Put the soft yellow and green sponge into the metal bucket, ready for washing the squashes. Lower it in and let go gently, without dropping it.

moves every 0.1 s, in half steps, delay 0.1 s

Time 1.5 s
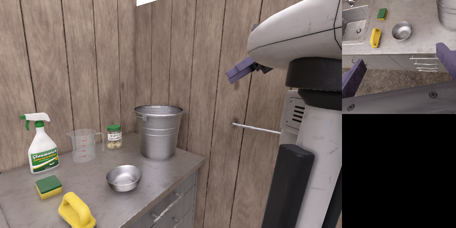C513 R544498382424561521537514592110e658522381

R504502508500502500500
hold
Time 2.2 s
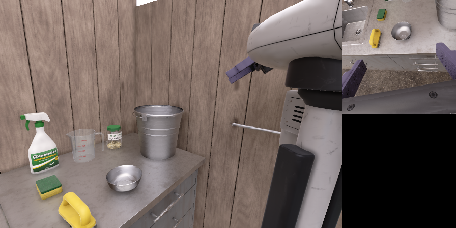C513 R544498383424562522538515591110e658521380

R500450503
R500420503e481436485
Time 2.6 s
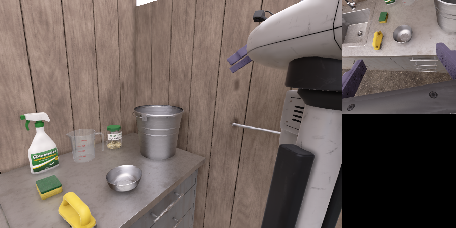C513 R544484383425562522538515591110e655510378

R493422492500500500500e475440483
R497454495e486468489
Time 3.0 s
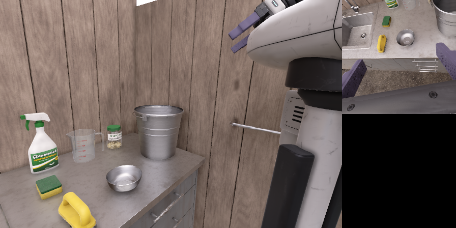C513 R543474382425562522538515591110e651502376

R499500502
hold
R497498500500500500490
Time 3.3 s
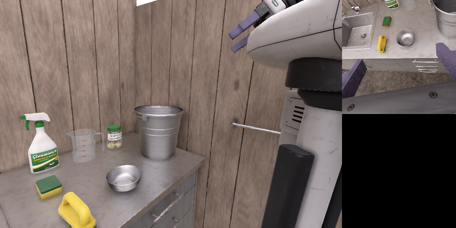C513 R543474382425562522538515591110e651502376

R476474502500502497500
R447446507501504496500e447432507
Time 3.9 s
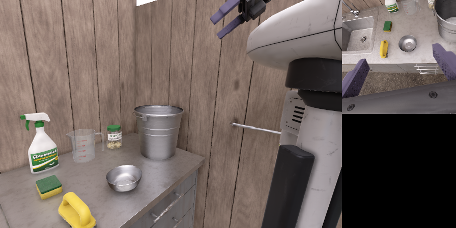C513 R529464383427565523541513590100e637491383

R409532505499508494500e383502588
R406558503501508493500e409504558
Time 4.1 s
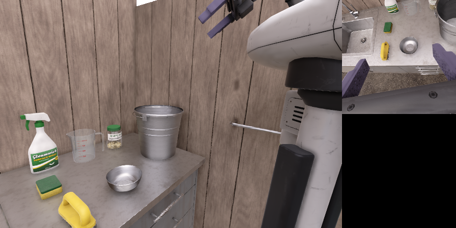C513 R518466384430567524543513589100e619491399

R410570501501506493500e432504538
R415576502499504494500e434512539
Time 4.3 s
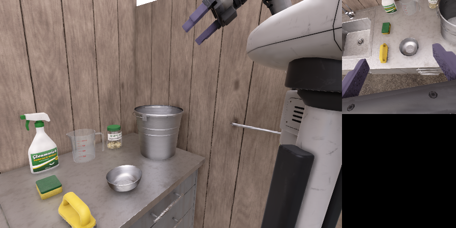C513 R509473385432568526546512588100e611491403

R415576502499504494500e415526550
R415578502499504494500e397538557
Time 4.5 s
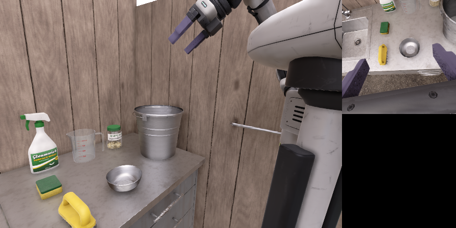C513 R501480385434570527547511587100e603493408

R415578502499504494500e388546552
R415576502500506497500e402538538
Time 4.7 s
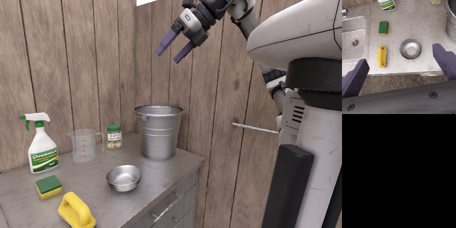C513 R494486385435571528549511587100e597495411

R415576502501506496500e408538527
R416576500501504496500e417532519
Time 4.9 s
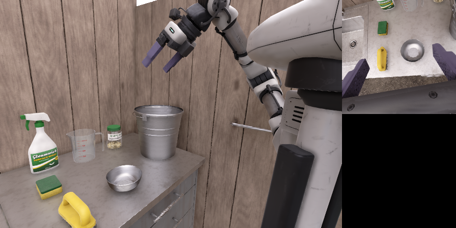C513 R485494386437572529551510586100e587499415

R416578500499504494500e422532512
R416576503498504496500e419538510
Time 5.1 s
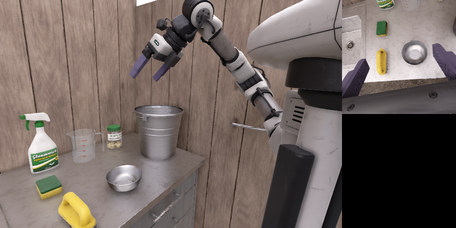C513 R477502386438573530552509585100e578503417

R416576500499504494500e421536504
R416576500499504494500e428526497
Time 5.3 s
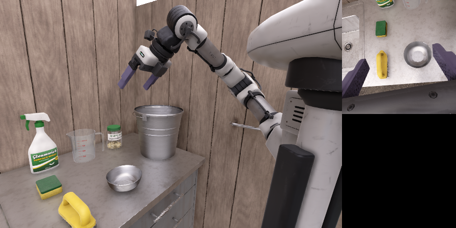C513 R468509386440574531554509584100e570506418

R415576502499506494500e438518492
R416574503e437518489
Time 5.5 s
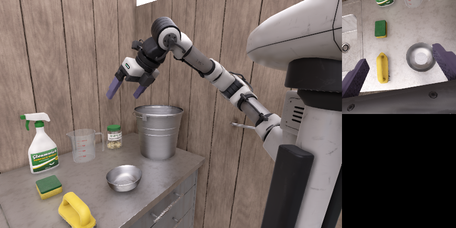C513 R457519386443576532556507583100e559510417

R416576503500504497500e434522487
R416576503499504494500
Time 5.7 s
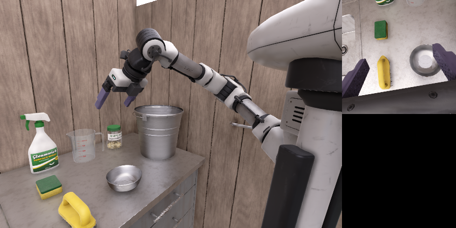C513 R449527387444576533557507582100e552512416

R415576502499506494500
R415576502498506496500
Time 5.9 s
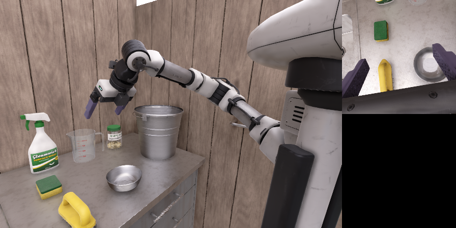C513 R440535387447578533559505581100e545515414

R416576503500504497500
R416576503501504496500
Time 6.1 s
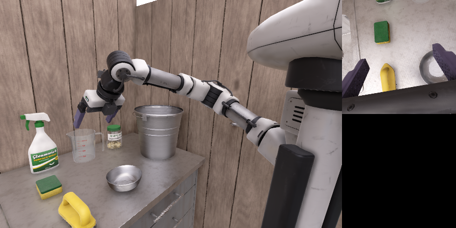C513 R434540387448579534560505580100e541516413

R416574503499504494500
R416574503498504496500
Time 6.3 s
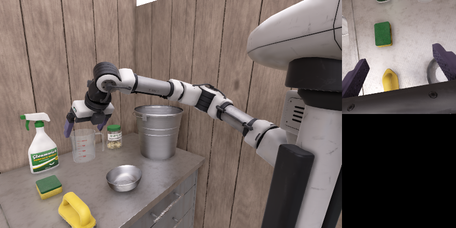C513 R425548387450579535561503579100e534519410

R415576505498506496500
R415576505500506497500
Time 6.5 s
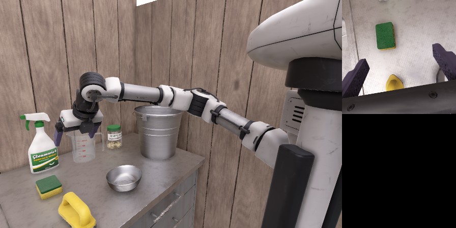C513 R414558388453581535563503578100e524525403

R415574505501504496500
R417574506501504496500
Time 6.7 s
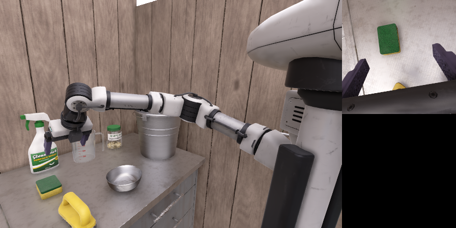C513 R406565388455582536564502577100e516529398

R418572504498504496500
R428564505500504497500
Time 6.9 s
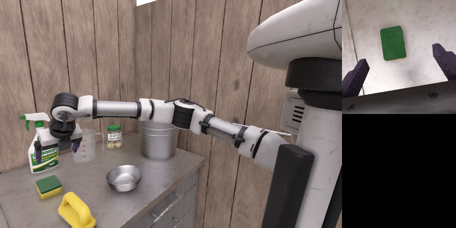C513 R400571388457582537565500576100e513531394

R442550506500504497500
R465530506
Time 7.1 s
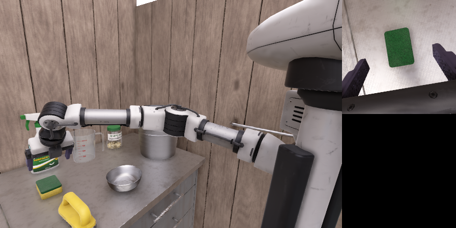C513 R392577388458583537566500575100e506536386

R485510503
hold
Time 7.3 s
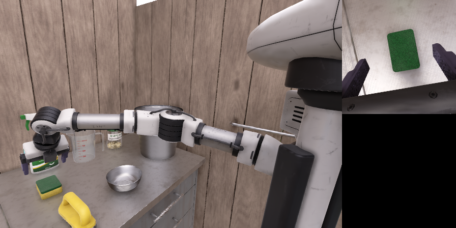C513 R389580389459583537567499574100e503538380

hold
hold
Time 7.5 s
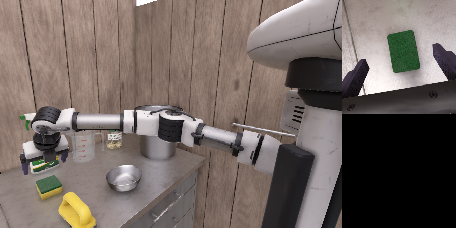C513 R389580389459583537567500574100e503538380

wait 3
R499498502
hold
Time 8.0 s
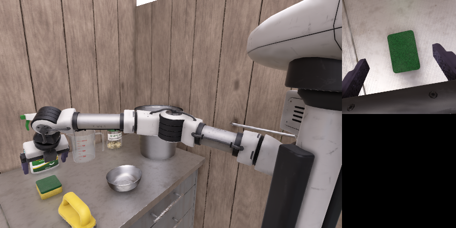C513 R389580389459583537567500574100e503538380

R499500502
hold
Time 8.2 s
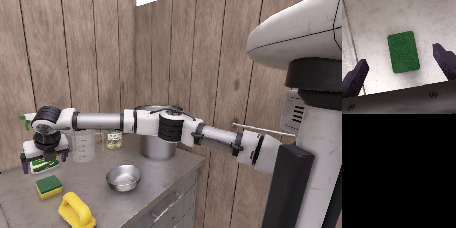C513 R389580389459583537567500574100e503538380

hold
R502526501500500500497
R503552500500502500494
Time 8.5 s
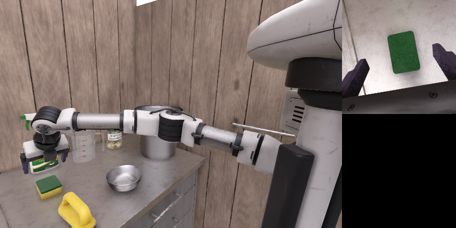C513 R389580389459583537567500574100e503538380

R504580501
R503588500500502500490
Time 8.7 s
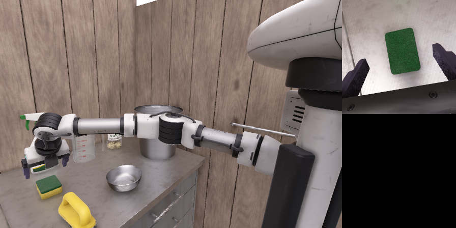C513 R389586389459583537567500574100e503540381

R504584501
R503568500500500500497
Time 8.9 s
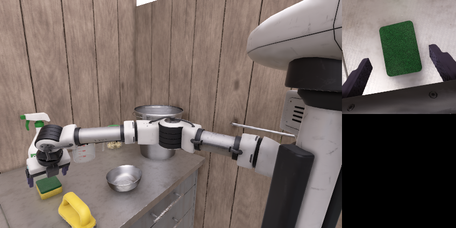C513 R390598389459583538568500573090e503547381

R502550501
R502536501
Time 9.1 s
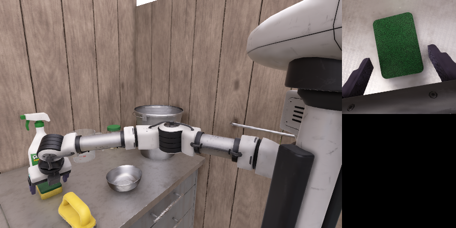C513 R390602390459583538568500574087e503548382

R502520501
hold
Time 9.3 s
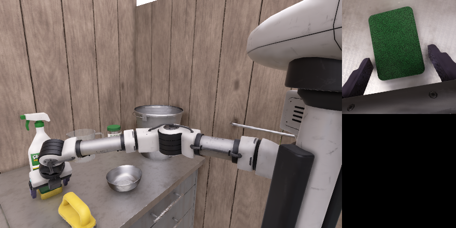C513 R390605390459583538568500574087e503550382

hold
R500500500500500500461
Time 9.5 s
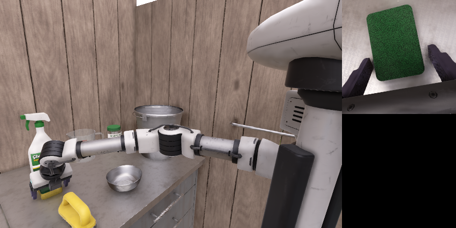C513 R390606390459583538568500574087e503551382

hold
hold
hold
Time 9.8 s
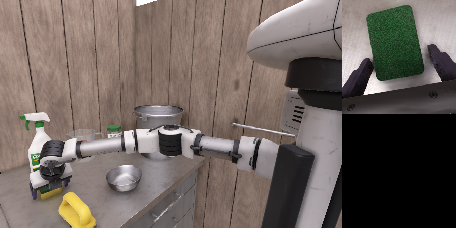C513 R390606390459583538568500574079e503551382

hold
hold
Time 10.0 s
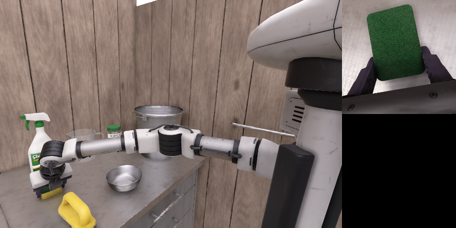C513 R390606390459583538568500574051e503551382

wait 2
R500496500
R500474500
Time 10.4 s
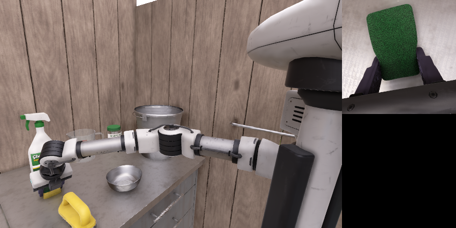C513 R390606390459583538568500574049e503551382

R499448502
R499418502500502500500
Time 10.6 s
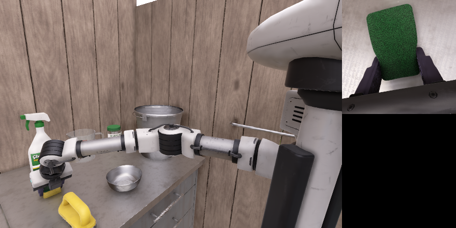C513 R390603390459583538568500574049e503548382

R500398503
R507386508
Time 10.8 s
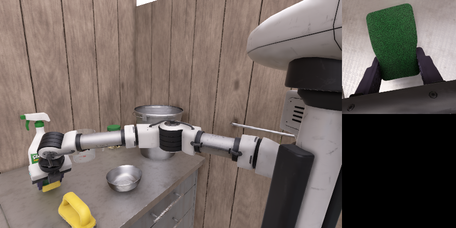C513 R390597390459583538568500573049e503546382

R513386515498502499500
R520388523
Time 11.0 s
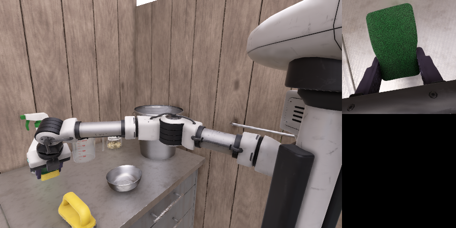C513 R391582391460583538568500573049e504537383

R527392531
R535398540
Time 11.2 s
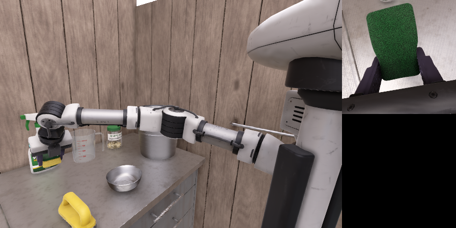C513 R393571393460584538569500573049e506532385

R541402545498502499500
R549408551498504499500
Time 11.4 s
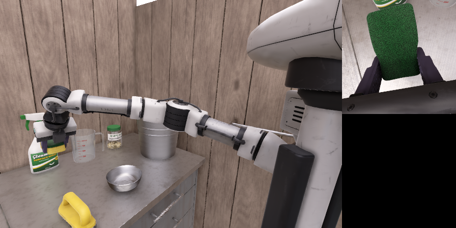C513 R396563396460584538569500573049e508529387

R552412556498504499500
R556418562
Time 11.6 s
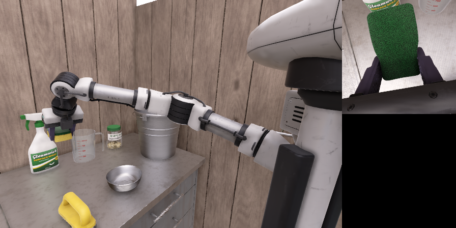C513 R402551402461584538570500571049e514522392

R559422564498502499500
R561426565500504497500
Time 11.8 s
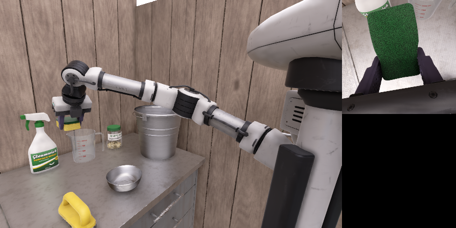C513 R407545407461584537570501571049e516520394

R559426564
R552434556498502499500
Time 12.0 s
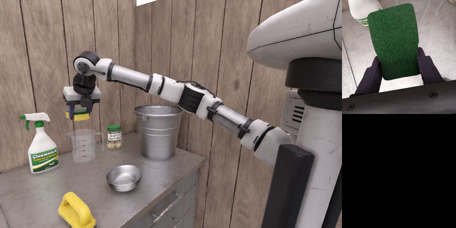C513 R415536415463585538571500570049e523515399

R544444547
R526468528
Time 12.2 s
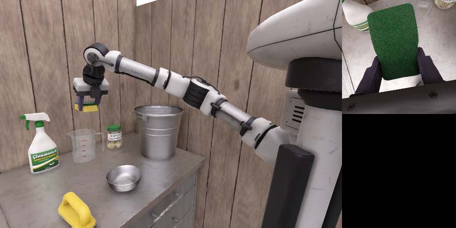C513 R420529420463585537571500570049e527512400

R510488510
R500500500
